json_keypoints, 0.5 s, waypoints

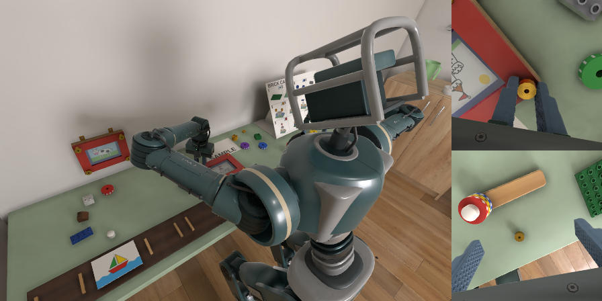R 302 -398 136, 0 0 -100, -29 -96 0, 110. L 483 121 41, 1 0 -100, 77 64 0, 21. Base. Camera -154 478 726, 61 -47 -64, -58 -81 5
{"right": {"points": [302.1, -398.9, 255.8, 321.3, -336.2, 136.1, 283.0, -460.5, 135.5]}, "left": {"points": [482.2, 121.9, 161.0, 498.9, 134.6, 41.1, 467.2, 108.3, 41.0]}, "base": [0.0, 0.0, 0.000]}

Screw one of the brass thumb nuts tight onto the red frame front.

{"right": {"points": [302.1, -399.1, 256.0, 321.3, -336.4, 136.4, 283.1, -460.6, 135.7]}, "left": {"points": [481.9, 121.5, 160.0, 499.0, 111.8, 40.1, 466.4, 129.8, 39.8]}, "base": [-0.3, -0.1, 0.000]}
